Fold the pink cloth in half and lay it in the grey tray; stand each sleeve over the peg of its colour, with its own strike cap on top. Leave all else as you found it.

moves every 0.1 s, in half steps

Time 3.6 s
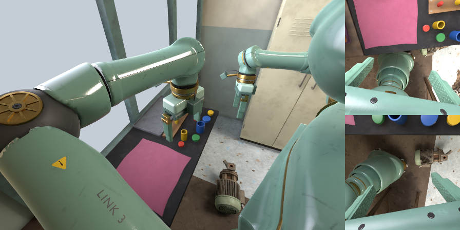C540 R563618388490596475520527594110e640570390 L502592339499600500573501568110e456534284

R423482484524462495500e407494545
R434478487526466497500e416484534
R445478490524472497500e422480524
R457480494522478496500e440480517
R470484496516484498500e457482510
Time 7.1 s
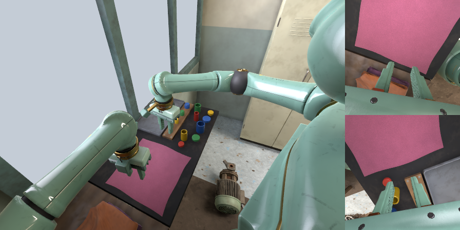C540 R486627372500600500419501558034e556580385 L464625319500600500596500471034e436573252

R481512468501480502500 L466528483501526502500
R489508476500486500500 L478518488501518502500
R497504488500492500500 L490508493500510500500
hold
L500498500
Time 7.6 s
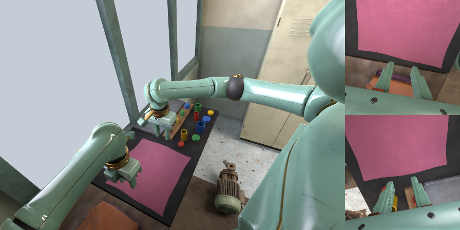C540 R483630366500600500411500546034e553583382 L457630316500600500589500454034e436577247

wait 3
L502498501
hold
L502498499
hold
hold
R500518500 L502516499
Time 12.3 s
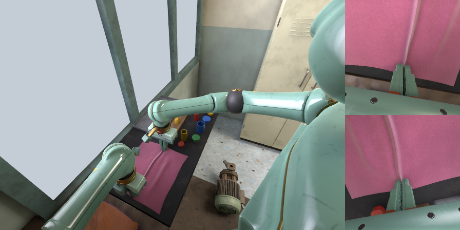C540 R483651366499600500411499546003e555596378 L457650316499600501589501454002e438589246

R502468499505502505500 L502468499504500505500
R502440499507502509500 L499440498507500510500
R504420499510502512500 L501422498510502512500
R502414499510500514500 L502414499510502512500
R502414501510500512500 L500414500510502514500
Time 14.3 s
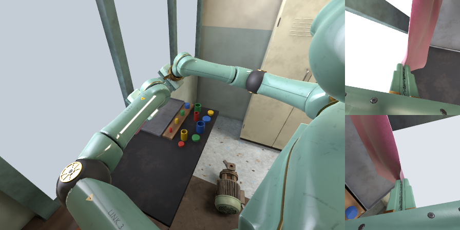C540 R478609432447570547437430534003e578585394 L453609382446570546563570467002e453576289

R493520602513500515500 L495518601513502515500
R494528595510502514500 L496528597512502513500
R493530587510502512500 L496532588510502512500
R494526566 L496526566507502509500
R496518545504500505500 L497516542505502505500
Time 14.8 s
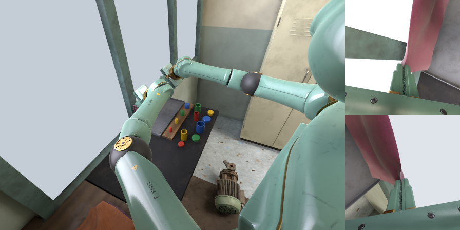C540 R477617455441562552444423529003e574586392 L452616405440562552556578472002e472578304

R498508521 L500508521
R500502506502500501500
hold
hold
L499500498
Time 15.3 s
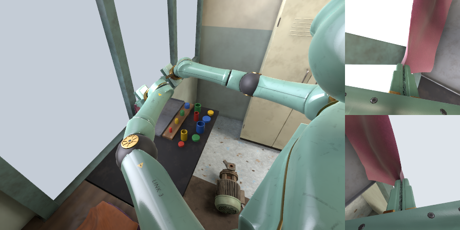C540 R477617457441561553445422528003e573586392 L452616407441561553556578472002e475578306

hold
L499502498
hold
hold
hold
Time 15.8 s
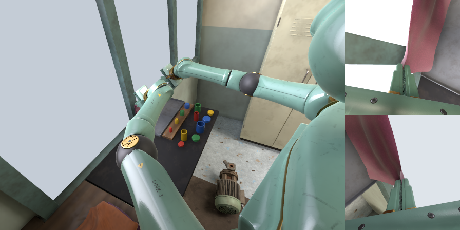C540 R477617457441561553445422528003e573586392 L452617407441561553556578472002e475578306

hold
hold
hold
R503514495499500498500 L503514497499500498500
R508532492496500493500 L511530495496500495500
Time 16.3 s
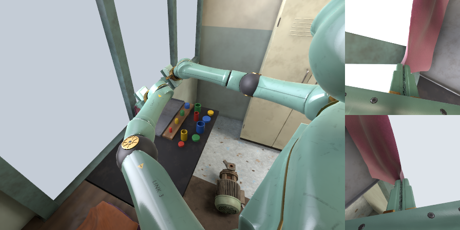C540 R477620456441562552444422528003e573587392 L452619406441562552557577472002e475579306

R521544488494500487500 L522540490495502489500
R532546483493500483500 L533544484493502483500
R538544481491500482500 L538544481490500480500
R540542480490502480500 L540542478488500480500e499510498
R538542481490500480500 L538540481491500482500
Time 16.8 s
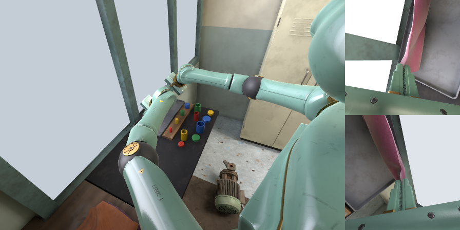C540 R486632452453574548432435534003e576590392 L461631402452574547567565466002e475583305

R532540483490500480500 L532540483491500482500
R529538486491500482500 L531538485491500482500
R527538486491500482500 L527538486491500482500
R526536489491500482500 L525536487491500482500
R523536487491500484500 L525536487493500481500
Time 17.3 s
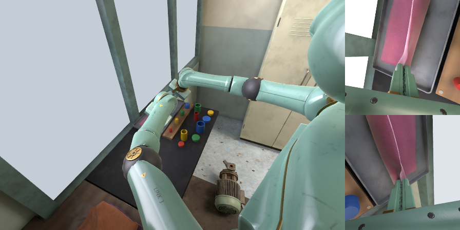C540 R493642448466585541423450539003e576592392 L469642398465585540577550461002e477587305

R521532488494500485500 L521532488494500485500
R518526489494500487500 L518526491494500487500
R510514493496500493500 L513514494
hold
R502498499499500498500
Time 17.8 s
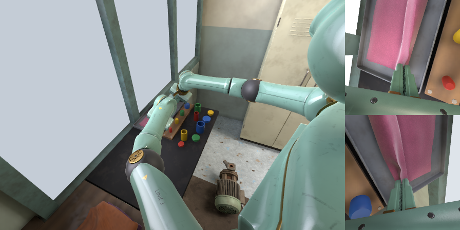C540 R497647446472588537419457541003e575593391 L472646397472588538581543460002e478590305

hold
hold
hold
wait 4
R500498500500500500512 L502496499500500500512
hold
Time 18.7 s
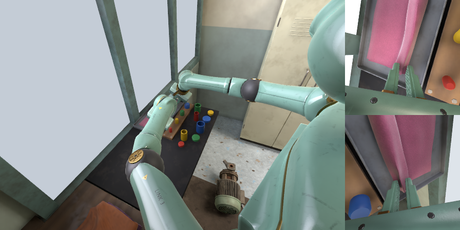C540 R497647446473589537419458541015e575592391 L472646397472588538581543460014e478590305

hold
L499500498
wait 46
R503490497 L502488499
R505472496 L505470496499500498500
R513448494500500500537 L506446486498500499540
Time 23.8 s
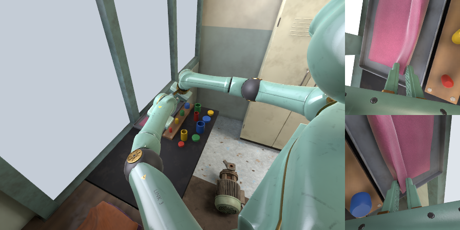C540 R497646446473589537419458541015e576592391 L472645397472588538581543460014e477589304

R520430488498500499500 L508428469495500497540e461470486
R529438484493502496500 L503432443493498496540
R536466480487504491500 L492456413490498494526
R539492477484504488500 L483478395488498495500
R540500478482504488500 L481486387486498494500
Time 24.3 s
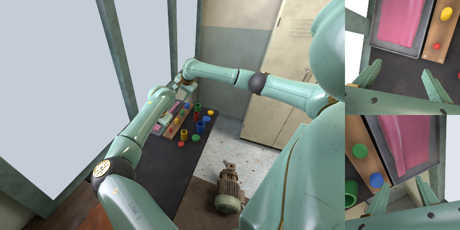C540 R504633443477592532418464545052e583587395 L472630382475591533582538458080e461585294

R540502478483504490500 L483486386486496494500
R541502476483506490500 L483486386486496494500
R541502476482506488500 L483486386486498494500
R539502477484504488500 L483488386486498494500
R539502477484504488500 L483488386486498494500
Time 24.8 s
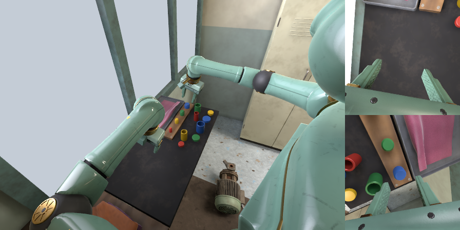C540 R515634436488598517418481554052e587586396 L466626349479595522585529456080e445582274

R541502476482506488500 L483486386484496494500
R539500477483506490500 L483486388484496494500
R540500478485504490500 L484488390486498494500
R534500482487504489500 L485490404488498493500
R525500485490504493500 L488492429490498494500
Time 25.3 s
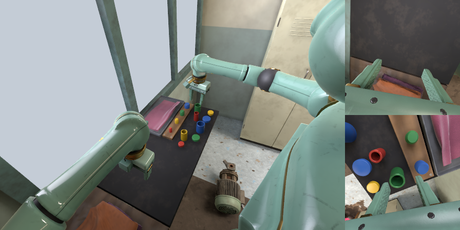C540 R525635430498600503419496559052e592585397 L462623321484598511588519456080e436575252

R514500492493502496500 L492494457493498498500
R507500496
L500500494
L501500498
hold
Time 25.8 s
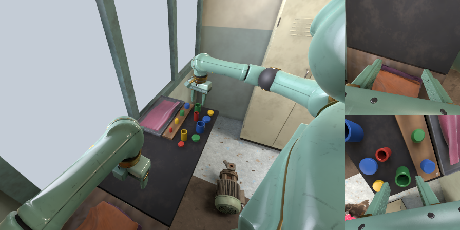C540 R527635429500600500420500560052e593585397 L461622315485599508588517456080e435574247

R500508500
R501524502
R501536502
R500542500499500498500
R501536498
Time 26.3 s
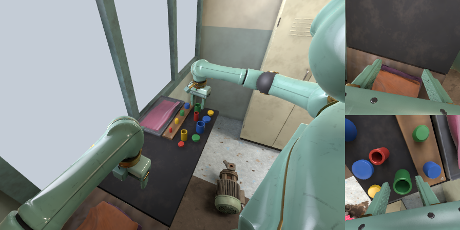C540 R527642429500600500420501560052e591588396 L461622315485599508588517456080e435574247

R500524500
R500512500
hold
hold
R502498499501500502478
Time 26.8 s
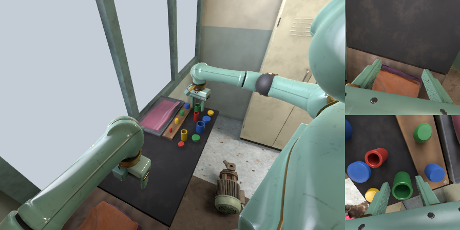C540 R527645429501600500420501560052e591590396 L461622315485599508588517456080e435574247

hold
R502500499500500500500
hold
R500496500500500500495
R499482498
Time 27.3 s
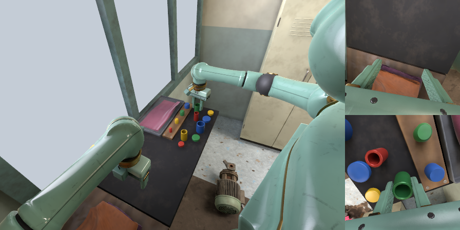C540 R527645429500600500420500560034e591590396 L461622315485599507588517456080e435574247

R493462496500502500500
R471444487500506500500
R448438477500512500500
R427454471499518498500
R417476465499520498500
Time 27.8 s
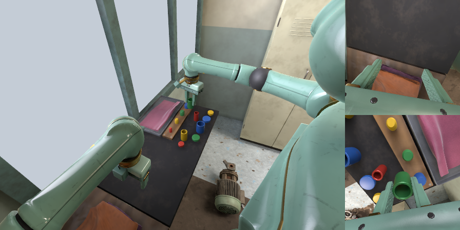C540 R514632424501600499426501568034e582583396 L461622315485599508588517456080e435574247

R429490470500516500500
R453496480501510502500
R478498489
R495498495
hold
R500498500
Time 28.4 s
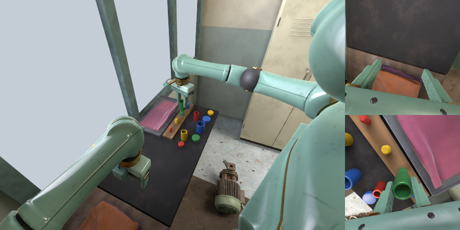C540 R506632421500600500431500572034e572582393 L461622315485599508588517456080e435574248

hold
hold
R502514499
R501530498
R499540498
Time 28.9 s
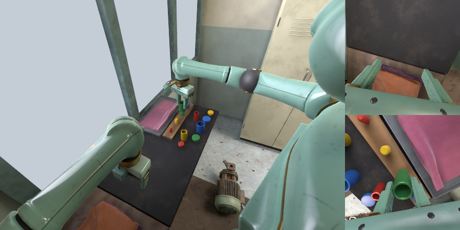C540 R506634421500600500431501572034e572583392 L461622315485599508588517456080e435574247

R499540498
R500528500
R500514500500502500514
R502506499
hold
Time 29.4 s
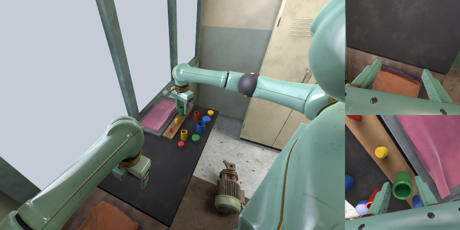C540 R505642421501600499431501573048e571587391 L461622315485599508588517456080e435574247

hold
R499496498
R499482498
R502464499
R504438499e508466512
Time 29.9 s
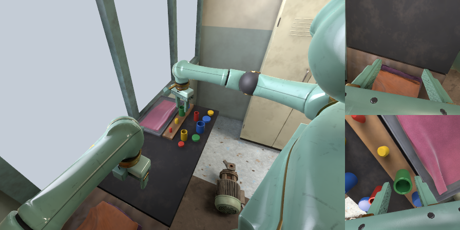C540 R506637421500600499431501573048e572585392 L461622315485599508588517456080e435574247

R507422496500502500494e513458515
R532440487500508500500e541472522
R557474475500516500500
R572514469500520500500
R569540470500518500500
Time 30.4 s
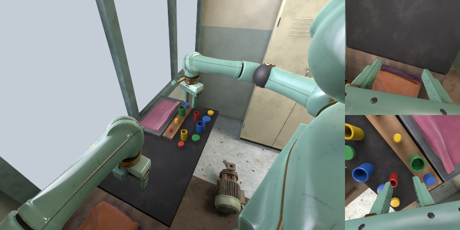C540 R517629416499600501440499580042e585580397 L461622315485599508588517456080e435574248

R552540477498514499500
R535528484498510499500
R520516490
hold
hold
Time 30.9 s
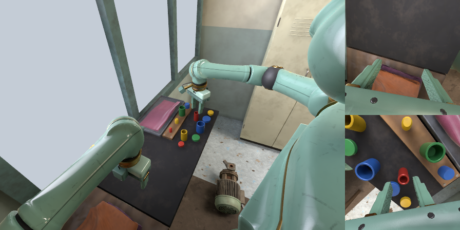C540 R524635413500600500445500584042e595584398 L461622315485599508588517456080e435574247

hold
R500514500
R498530501
R498540501
R501542502
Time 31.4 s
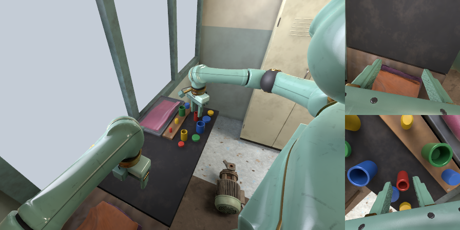C540 R523642413500600500445500584042e594586397 L461622315485599508588517456080e435574248

R500530500
R500516500
R500506500
hold
hold
R502498499500500500478
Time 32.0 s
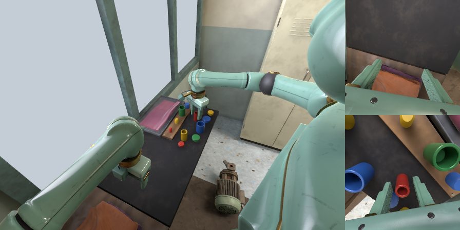C540 R523645413500600500445500584042e594589396 L461622315485599508588517456080e435574248

hold
hold
hold
R499496498
R495480495500500500494
R487464489
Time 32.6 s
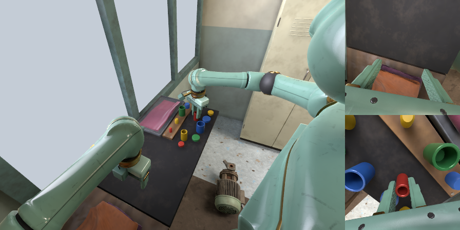C540 R523645413500600500445500584024e594588397 L461622315485599508588517456080e435574248

R458462470
R429470447
R414474437
R411474436
R414476437
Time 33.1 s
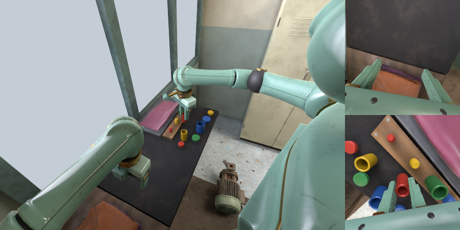C540 R505636400501600500445500584024e577584394 L461622315485599507588517456080e435574248

R419478440
R435482452
R455486467
R479492483
hold
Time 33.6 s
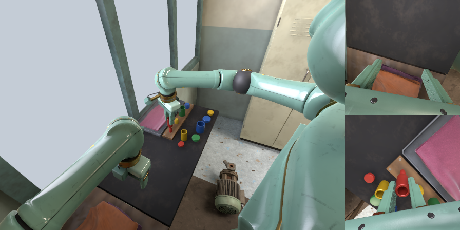C540 R490632389501600500445500584024e562581388 L461622315485599508588517456080e435574248

hold
hold
R502514499
R502530501
R502540499
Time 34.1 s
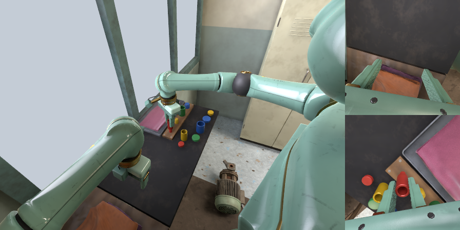C540 R490636390500600500445500584024e562583388 L461622315485599508588517456080e435574248

R502538499
R502528499
R500514500498500501513
R500506500
hold
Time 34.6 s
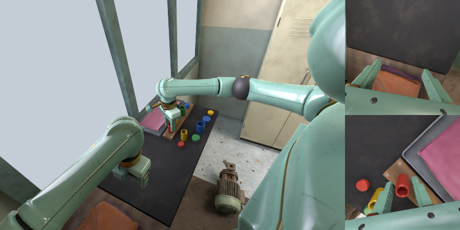C540 R490642390500600499445501583037e562587387 L461622315485599508588517456080e435574248

hold
R502496499
R502484499
R500466500
R501440498
R507426494502500499509
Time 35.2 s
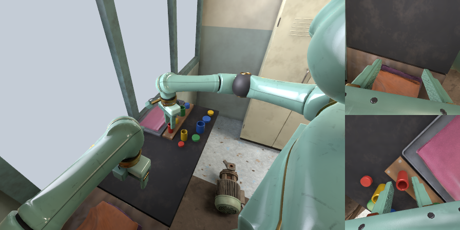C540 R490635390500600499445501584037e562583388 L461622315485599508588517456080e435574248

R529440484
R550470471500500500500
R559510467
R557540467
R546542472498500499500
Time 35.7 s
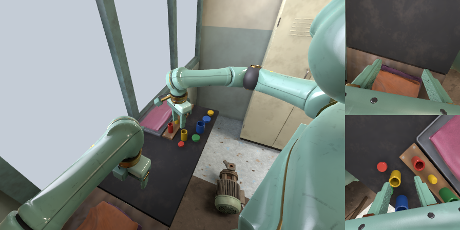C540 R501631383499600501445499584046e573581394 L461622315485599508588517456080e435574247

R532530481
R516514491
hold
R501500498
hold
R502502499
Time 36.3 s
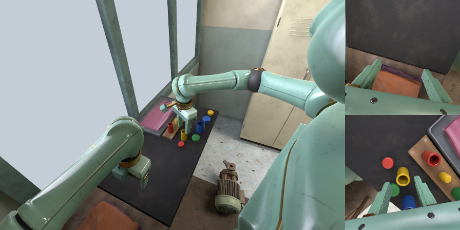C540 R505635380500600500445500584046e577583394 L461622315485599508588517456080e435574248

R500516500
R500530500
R500540500
R502542499
R502530499
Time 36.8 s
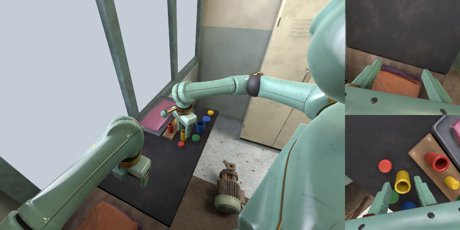C540 R505643380500600499445501584046e577588393 L461622315485599508588517456080e435574248

R500516500
R499506498
hold
hold
R502500499500500500478
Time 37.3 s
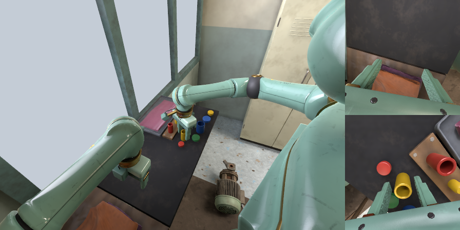C540 R505645380500600500445500584046e577590393 L461622315485599508588517456080e435574248

hold
hold
hold
R500496500e499506498
R499478502500500500494
